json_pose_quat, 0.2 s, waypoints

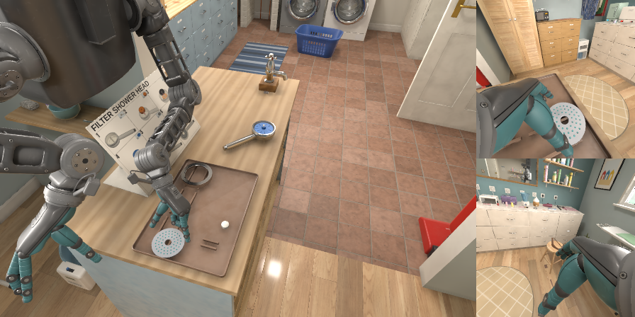R 312 -455 267, 32 -24 -92, -50 -86 5, 96, tips 15 -12 123, 21 106 124, 4 106 125, -13 107 122. L 340 -199 49, -7 -47 -88, -100 -1 8, 72, tips 15 12 123, 15 -106 124, 6 -43 74, -10 -40 66. Base. Camera 696 -547 784, -27 67 -69, 93 38 0
{"right": {"position": [0.312, -0.455, 0.267], "rotation": [0.078, 0.946, -0.249, 0.190], "gripper": 0.096, "thumb": [0.015, -0.012, 0.123], "index": [0.021, 0.106, 0.124], "middle": [0.004, 0.106, 0.125], "ring": [-0.013, 0.107, 0.122]}, "left": {"position": [0.340, -0.199, 0.049], "rotation": [0.197, 0.698, -0.674, 0.143], "gripper": 0.072, "thumb": [0.015, 0.012, 0.123], "index": [0.015, -0.106, 0.124], "middle": [0.006, -0.043, 0.074], "ring": [-0.010, -0.040, 0.066]}, "base": [0.000, 0.000, 0.000]}

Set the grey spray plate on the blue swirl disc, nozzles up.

{"left": {"position": [0.340, -0.202, 0.045], "middle": [0.006, -0.044, 0.074]}}
